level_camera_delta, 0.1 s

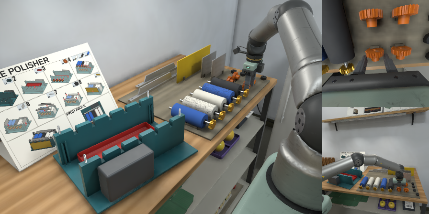R 400 552 1101, 0 100 0, 62 0 79, 44. Base. Camera 1408, 0 52 86, 100 0 0

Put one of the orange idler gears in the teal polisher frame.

R500500500500500500460
